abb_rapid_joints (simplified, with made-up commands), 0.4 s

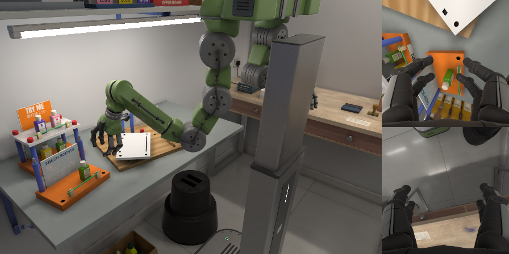R joints 100 -22 81 51 124 143 38, 10 -592 126, 0 0 -100, 97 -24 0, 126, tips 18 -74 147, 18 74 147, -18 74 147, -18 -74 147. L joints 39 -4 19 115 130 140 92, 411 444 128, 31 17 -94, -95 -3 -32, 55, tips 18 41 146, 18 -31 147, -18 -30 147, -18 31 147. Torso joints 831. Base. Camera -438 958 677, 57 -70 -44, -77 -64 2
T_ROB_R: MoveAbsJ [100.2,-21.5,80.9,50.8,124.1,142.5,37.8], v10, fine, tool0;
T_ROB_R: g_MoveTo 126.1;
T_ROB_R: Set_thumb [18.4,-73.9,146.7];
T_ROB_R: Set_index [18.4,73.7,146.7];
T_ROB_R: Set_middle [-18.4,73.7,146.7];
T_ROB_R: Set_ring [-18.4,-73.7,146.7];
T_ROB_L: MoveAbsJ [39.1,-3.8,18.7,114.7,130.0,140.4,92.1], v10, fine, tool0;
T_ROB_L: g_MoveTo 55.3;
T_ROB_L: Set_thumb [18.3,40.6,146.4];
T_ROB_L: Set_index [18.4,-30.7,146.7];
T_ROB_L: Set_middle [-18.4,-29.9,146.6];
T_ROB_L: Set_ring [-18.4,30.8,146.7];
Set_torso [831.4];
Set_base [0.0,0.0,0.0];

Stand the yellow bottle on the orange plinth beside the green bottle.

T_ROB_R: MoveAbsJ [100.2,-21.5,80.9,50.8,124.1,142.6,37.8], v10, fine, tool0;
T_ROB_R: Set_middle [-18.4,73.6,146.7];
T_ROB_R: Set_ring [-18.4,-73.6,146.7];
T_ROB_L: MoveAbsJ [26.7,-9.8,14.4,122.5,136.3,129.2,100.2], v300, fine, tool0;
T_ROB_L: g_MoveTo 37.1;
T_ROB_L: Set_thumb [18.3,28.8,146.5];
T_ROB_L: Set_index [18.4,-22.3,146.1];
T_ROB_L: Set_middle [-18.4,-22.4,146.1];
T_ROB_L: Set_ring [-18.4,22.4,146.2];
Set_base [0.1,-0.1,0.0];
